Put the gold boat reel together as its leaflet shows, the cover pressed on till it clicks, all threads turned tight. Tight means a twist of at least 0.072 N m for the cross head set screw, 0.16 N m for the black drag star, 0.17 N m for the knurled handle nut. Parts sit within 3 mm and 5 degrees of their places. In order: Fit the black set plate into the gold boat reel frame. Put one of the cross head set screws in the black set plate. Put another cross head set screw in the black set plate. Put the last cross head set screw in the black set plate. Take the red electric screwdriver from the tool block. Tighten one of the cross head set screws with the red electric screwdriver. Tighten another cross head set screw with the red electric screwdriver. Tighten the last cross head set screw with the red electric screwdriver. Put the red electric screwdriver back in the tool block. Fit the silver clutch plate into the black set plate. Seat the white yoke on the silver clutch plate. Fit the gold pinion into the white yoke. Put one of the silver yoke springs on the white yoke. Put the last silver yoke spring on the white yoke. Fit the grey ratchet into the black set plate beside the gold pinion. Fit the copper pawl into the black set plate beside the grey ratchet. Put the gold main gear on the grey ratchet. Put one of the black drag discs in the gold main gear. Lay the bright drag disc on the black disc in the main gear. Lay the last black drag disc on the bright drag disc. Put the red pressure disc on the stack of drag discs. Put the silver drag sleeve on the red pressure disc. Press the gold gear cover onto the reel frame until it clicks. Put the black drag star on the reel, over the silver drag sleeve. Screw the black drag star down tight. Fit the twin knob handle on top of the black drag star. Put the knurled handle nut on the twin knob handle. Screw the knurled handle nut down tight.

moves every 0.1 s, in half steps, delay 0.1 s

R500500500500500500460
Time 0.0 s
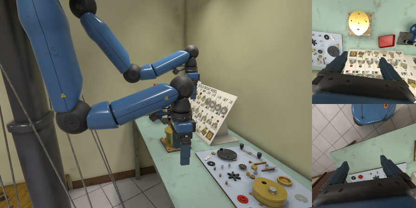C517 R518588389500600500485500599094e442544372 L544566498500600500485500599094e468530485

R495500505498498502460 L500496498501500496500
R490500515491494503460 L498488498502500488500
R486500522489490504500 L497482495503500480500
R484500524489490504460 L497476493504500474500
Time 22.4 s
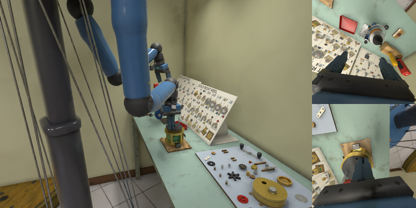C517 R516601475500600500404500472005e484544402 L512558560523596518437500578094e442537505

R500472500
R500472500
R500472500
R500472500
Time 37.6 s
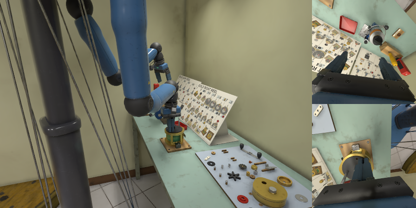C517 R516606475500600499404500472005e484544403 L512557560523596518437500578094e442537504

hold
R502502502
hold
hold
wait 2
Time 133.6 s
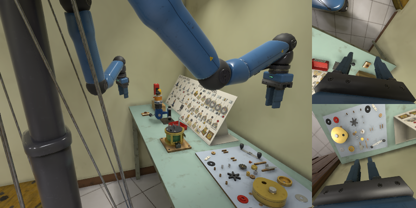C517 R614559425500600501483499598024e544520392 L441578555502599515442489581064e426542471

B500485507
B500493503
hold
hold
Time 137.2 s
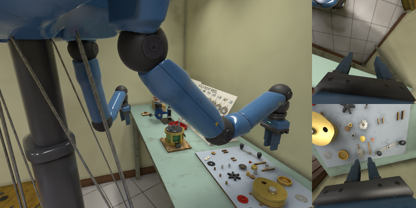C517 R617604424500600500480500598024e548565389 L442624550502599514440490579064e429587465

E487497
E463492
R500500500 E440487
E435485
E451489
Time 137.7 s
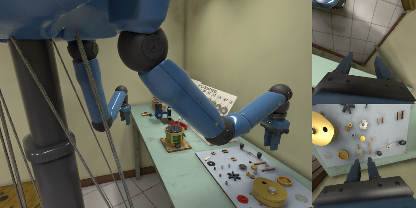C517 R617604424500600500480500598024e548565389 L442624550502599514440490579064e429587465

hold
hold
hold
hold
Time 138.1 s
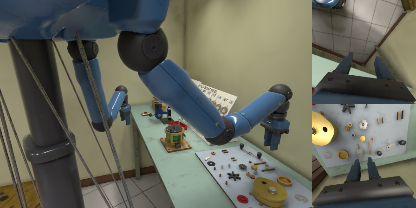C517 R617604425500600500480500598024e548565389 L442624550502599514440490579064e429587465

hold
hold
R499520502500498500503
R499540502
R499548502500498500500
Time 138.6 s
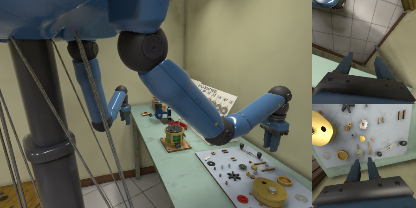C517 R617607425500600500479500598024e548565389 L441624550502599514440490579064e429587465

R501548503
R501540503500498500500
R500528500
R498514499
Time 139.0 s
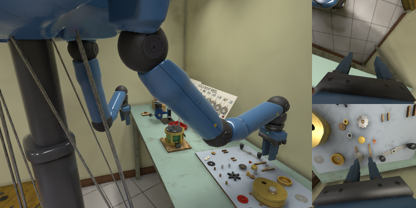C517 R617617425499600500478500598027e547566388 L442624550502599514440490579064e429587465

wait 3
R500500500
hold
hold
R499498502492498498500
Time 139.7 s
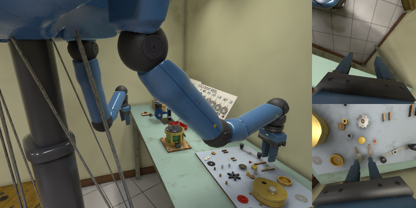C517 R617618425500600500478500598027e547567388 L442624550502599514440490579064e429587465

R500496504487496495500
R500496504482496494500
R499496506478496494500
R499496506478494494500
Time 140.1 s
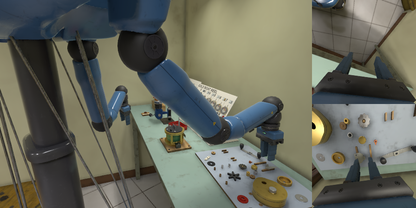C517 R617617426504599487475514596027e546565393 L442624550502599514440490579064e429587465

R499496506480494495500
R500498504481496496500
R500498504483496497500
R498500503484496495500
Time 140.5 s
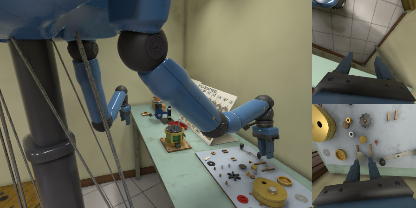C517 R617617427507596474473527592027e547563397 L442624550502599514440490579064e429587465

R500502504486496496500
R501508503488498497500
R499512502492498498500
hold
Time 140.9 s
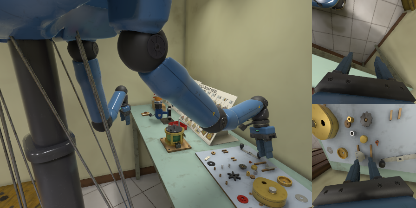C517 R617619428510593464471537588027e547560401 L442624550502599514440490579064e429587465

R500502500498500499500
hold
hold
hold
R500482500
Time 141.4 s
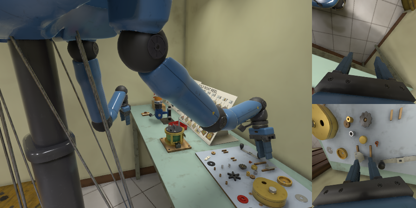C517 R617619428511592464471538588027e547560401 L442624550502599514440490579064e429587465

R500464500502500501500
R500454500508502502500
R501454498514504504497
R501464498522506506500
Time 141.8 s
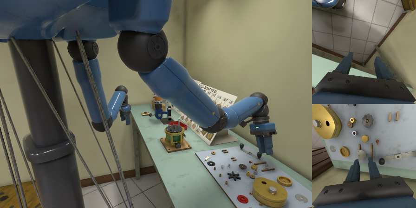C517 R617611428510594468472534590027e547561400 L442624550502599514440490579064e429587465

R501476498526506506500
R504482498528506507500
R503484499526506506500
R500486500520506505500
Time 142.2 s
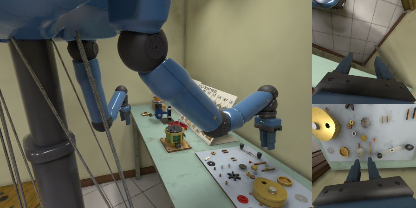C517 R617606428505599484474516595024e548562395 L442624550502599514440490579064e429587465

R501490498516504505500
R502492501514504504500
R502494501510504503500
R500496500
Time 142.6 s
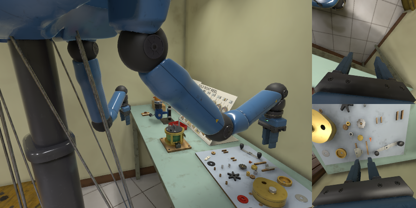C517 R617604428501600498478502597024e549563392 L442624550502599514440490579064e429587465

R500498500502500501500
hold
hold
R499504497 L500504500
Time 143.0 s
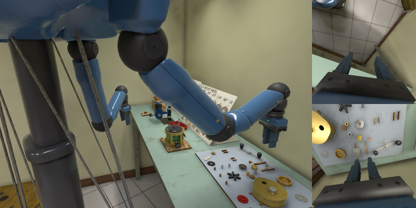C517 R618603428500600500478500598024e549563391 L442624550502599514440490579064e429587465

R499518497e498520499 L500518500e500518500
R500532500e500536500 L498532499e500536500
R500538500e500542500 L498538499e500544500
R502532501e500536500 L500532500e500536500
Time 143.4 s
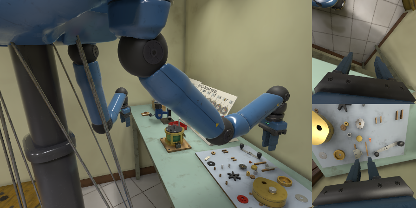C517 R617608428500600500478500598024e549570391 L441629550502599514440490579064e429594465

R500520500e500522500 L500520500e500522500
L500506500
hold
hold
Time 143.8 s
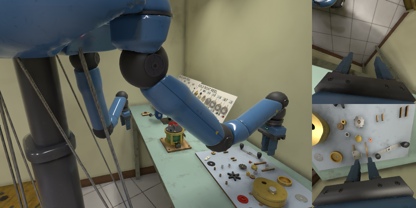C517 R618612428500600500478500598024e549573391 L441633550502599514440490579064e429597465

hold
hold
R500502500494500499500
R500504500487500499500
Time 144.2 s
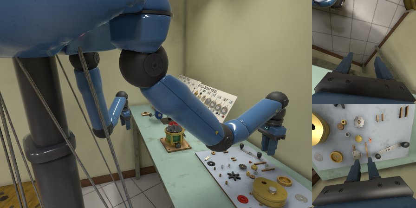C517 R618612428500600499478501598024e549572391 L441633550502599514440490579064e429597465

R499506502481500501500
R499506502477500500500
R500506500473500498500
R499510502470500499500
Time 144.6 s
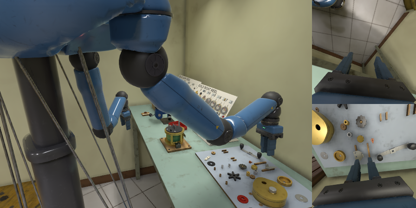C517 R617614428500598481478519596024e551568397 L441633550502599514440490579064e429597465

R499508502472500500500
R499506502475498499500
R500510500480500498500
R500512500484500500500
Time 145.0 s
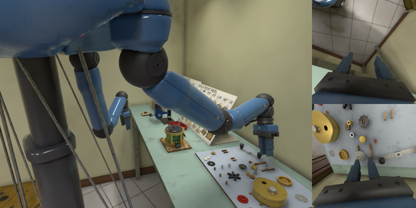C517 R617616429501593464478535591024e552563402 L441633550502599514440490579064e429597465

R500514500488500500500
R499514502492500498500
R500510500
hold
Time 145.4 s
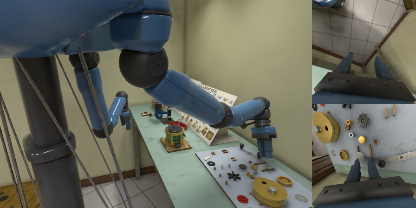C517 R617619429501590456478543588024e553559406 L441633550502599514440490579064e429597465

hold
hold
hold
R499500497503498499488
R499502497505496499500
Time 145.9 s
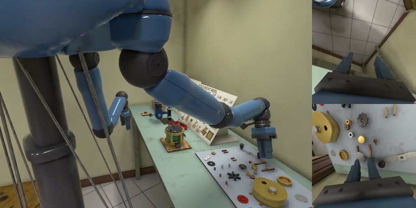C517 R617619429502590457478543588024e553558406 L441633550502599514440490579064e429597465

R500504496506496497500
R499502495507496495500
R499502495509496496500
R499504495509494496500
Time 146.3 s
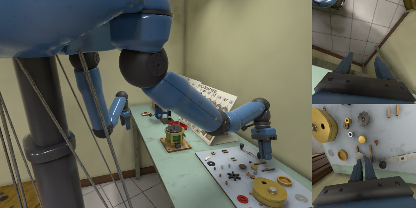C517 R617620428505592462477538589012e550564403 L441633550502599514440490579064e429597465

R499504495507494495500
R499504495507496495500
R499506495507496495500
R500508493506496497500
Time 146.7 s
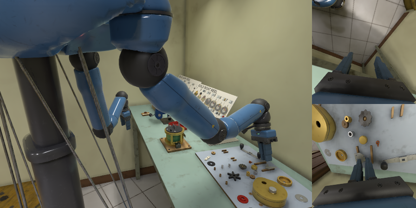C517 R617621426510594468474533591012e547570399 L441633550502599514440490579064e429597465

R502516492504498498500
R502524492503498499500
R502522492
R501518494
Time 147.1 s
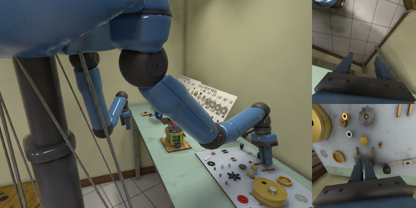C517 R617625425512595471473531591012e545574396 L441633550502599514440490579064e429597465

R502510497
hold
R500502500500500500488
hold
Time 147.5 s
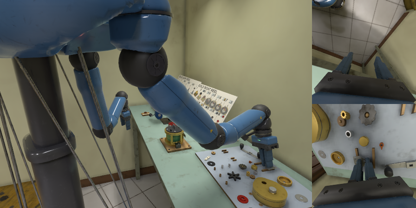C517 R618627424512595471473531591012e545574396 L441633550502599514440490579064e429597465

hold
hold
hold
hold
R499494502
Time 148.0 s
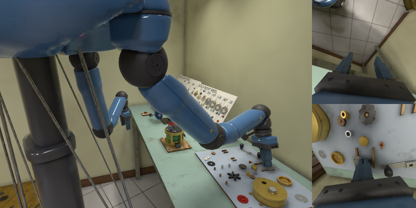C517 R618626424512595471473531591003e545573396 L441633550502599514440490579064e429597465

R498488503
R498484503
R498486503
R498492503
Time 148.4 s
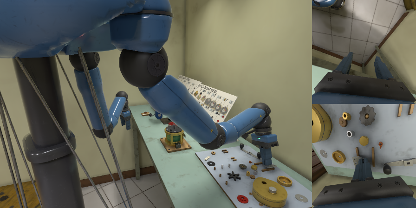C517 R617624425512595471473531591003e545573396 L441633550502599514440490579064e429597465

hold
R500498500
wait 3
R500496500 L500496500
R500488500e498490499 L500488500e500488500
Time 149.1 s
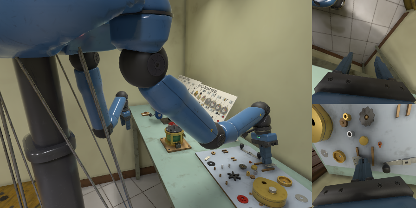C517 R617623425512595471473531591003e545573397 L441633550502599514440490579064e429597465

R500476500e498476499 L500476500e500474500
R500464500e498464499 L500464500e500464500
R498454499e500462500 L498454499e500460500
R498448499e500460500 L498448499e501460503
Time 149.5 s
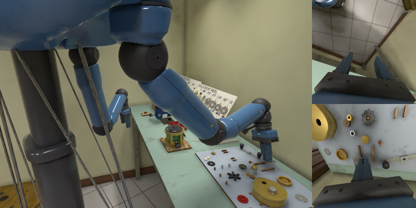C517 R617618425512595471473531591003e545569397 L442628550502599514440490579064e429592465

R501454498e500462500 L500454500e501460503
R501460498e500462500 L500460500e500462500
R500464500e500462500 L500464500e500462500
R500462500e500462500 L500462500e500462500
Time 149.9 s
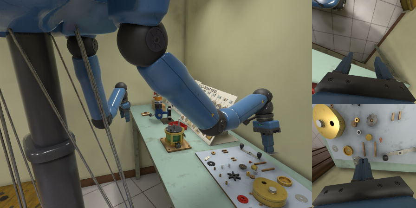C517 R617608425512595471473531591003e545560397 L441617550502599515440490579064e429583466

R500462500e498462499 L500464500e500462500
R500462500e498462499 L500462500e500462500
R498460499e498462499 L499462497e500462500
R500460500e498462499 L500460500e500462500
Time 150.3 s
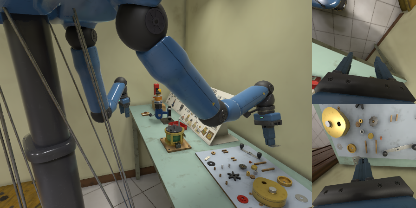C517 R617600425512595471473531591003e545551397 L441609550502599514440490579064e429574466

R500464500e500462500 L500462500e500462500
R500464500e500462500 L500464500e500462500
R500460500e498462499 L500462500e500462500
R500460500e498462499 L498462499e500462500
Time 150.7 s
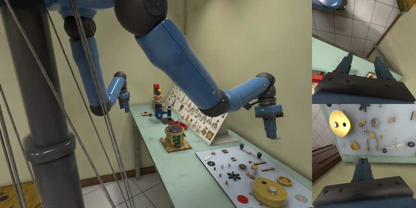C517 R617591425512595471473531591003e545543397 L442600550502599514440490579064e429566466

R498466499e498462499 L498466499e499462497
R498476499e498464499 L500476500e500462496
R500488500e498478499 L500488500e499478497
hold
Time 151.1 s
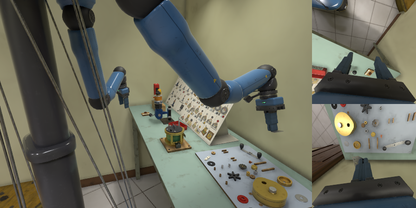C517 R617584425512595471473531591003e545534396 L441593550502599514440490579064e429557465

hold
hold
hold
R497478505
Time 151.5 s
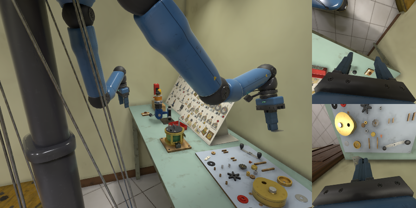C517 R617584425512595471473531591003e545533396 L441593550502599514440490579064e429557465

R494460510500498500500
R490464517501490503500
R484478523500480507500
R478490529501472510500
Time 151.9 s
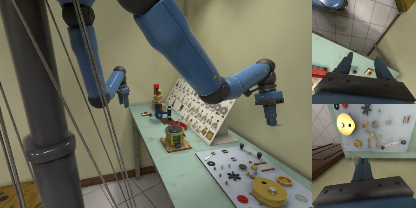C517 R616577428512595472467530590003e544533398 L441593550502599514440490579064e429557465

R473500538503466511500
R464504549505458515500
R455504562506450517500
R443506573504450516500
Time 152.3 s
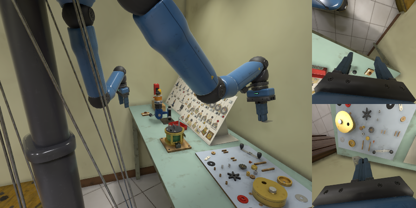C517 R609577438510597478440523576003e542533401 L441593550502599514440490579064e429557465

R435506580505454512500
R428506579506458510500
R426506575506460510500
R422508570506462510500
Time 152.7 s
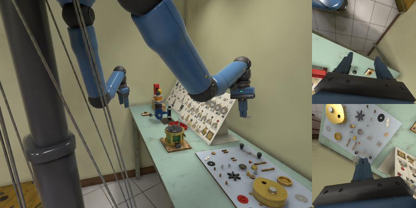C517 R594579455507599484415514551003e535534407 L441593550502599514440490579064e429557465

R419508566505464507500
R414508559505466507500
R409506553505468507500
R406506545506468506500
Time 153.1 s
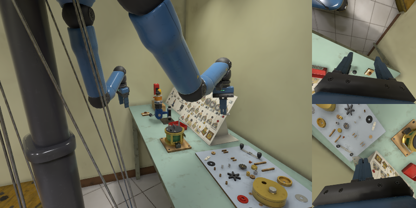C517 R578581468505599489404508529003e529535410 L441593550502599514440490579064e429557465

R403508538506470506500
R401508530504472505500
R398506524504472505500
R398506519504474505500
